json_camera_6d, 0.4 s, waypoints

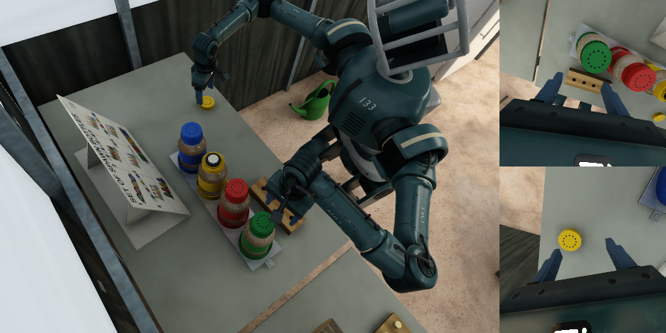R -162 -266 1186, -11 52 85, -38 77 -52, 79. L 81 112 831, -12 51 85, -73 -62 27, 70. Base. Camera 996, 12 -52 -85
{"right": {"position": [-0.162, -0.266, 1.186], "rotation": [0.918, 0.380, -0.111, -0.380, 0.768, -0.516], "gripper": 0.079}, "left": {"position": [0.081, 0.112, 0.831], "rotation": [-0.669, 0.590, -0.452, -0.733, -0.623, 0.273], "gripper": 0.070}, "base": [0.000, 0.000, 0.000]}

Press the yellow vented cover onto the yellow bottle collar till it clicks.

{"right": {"position": [-0.162, -0.279, 1.241], "rotation": [0.918, 0.382, -0.112, -0.382, 0.770, -0.511], "gripper": 0.079}, "left": {"position": [0.081, 0.112, 0.831], "rotation": [-0.669, 0.591, -0.452, -0.734, -0.622, 0.274], "gripper": 0.070}, "base": [0.000, 0.000, 0.000]}
